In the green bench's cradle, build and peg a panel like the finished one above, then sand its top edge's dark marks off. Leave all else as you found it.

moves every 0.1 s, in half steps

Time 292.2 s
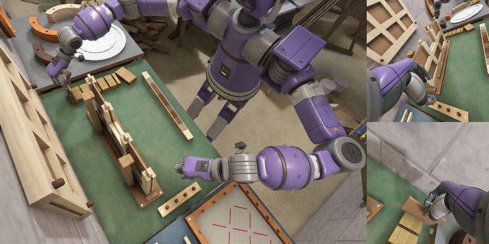C558 R395697409507600505419509442001t515538624i524554625m507554625r490541557e465629468 L534667302500600501597500476044t515483624i524424625m507424625r490460566e630618304

R521426474496502500500r500501499
R532422457492502501500
R539424447490502503500
R546424440490502503500
R548424436492500503500
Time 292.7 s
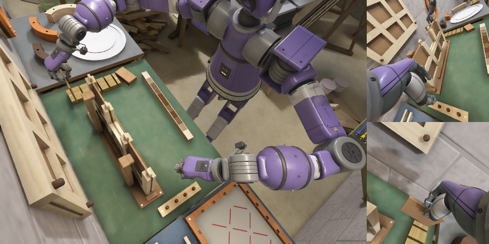C558 R404677395504600498418502443001t515538624i524554625m507554625r490542556e465623473 L534667302500600501597500476044t515483624i524424625m507424625r490460566e630618304

R548428434492500503500
R548430434492500503500
R548430434492498503500e490486479
R548428434491496505500
R548430434491496505500
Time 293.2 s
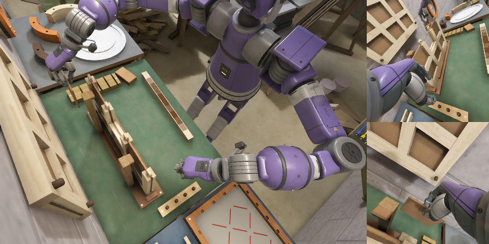C558 R417657377500599490419494442001t515538624i524554625m507554625r490542556e463620468 L534667302500600501597500476044t515483624i524424625m507424625r490460566e630618304

R548432434493494505500
R550434434495494506500
R554436435498494504500
R558438435500494504500
R562440436e490480435
